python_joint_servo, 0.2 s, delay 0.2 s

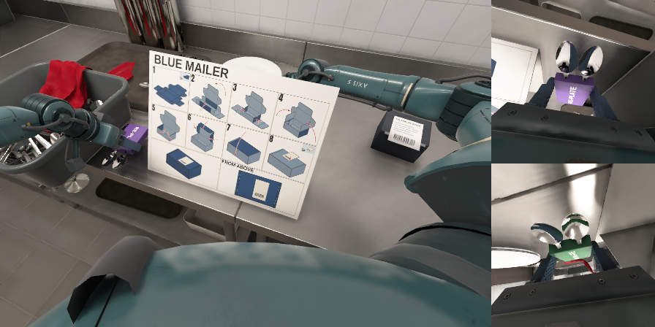R joints 61 58 -72 82 -80 39 -34, 596 -279 78, 51 50 -70, -70 72 0, 63. L joints 86 25 -107 69 -88 41 1, 630 92 57, 36 -33 -87, 69 72 1, 66. Torso joints 487. Base. Head -24 51. Camera 99 -31 509, 57 -26 -78, -41 -91 0
right.servo_j([1.057, 1.008, -1.265, 1.434, -1.397, 0.682, -0.592])
right.gripper.move(0.063)
left.servo_j([1.500, 0.443, -1.875, 1.213, -1.529, 0.722, 0.009])
left.gripper.move(0.066)
torso.move(0.487)
base.move(0.000, 0.000, 0.000)
head.move(-0.422, 0.893)

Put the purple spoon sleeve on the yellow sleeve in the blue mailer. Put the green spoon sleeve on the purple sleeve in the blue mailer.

right.servo_j([1.109, 1.100, -1.230, 1.518, -1.374, 0.763, -0.562])
right.gripper.move(0.062)
left.servo_j([1.559, 0.598, -1.909, 1.442, -1.603, 0.716, 0.108])
left.gripper.move(0.064)
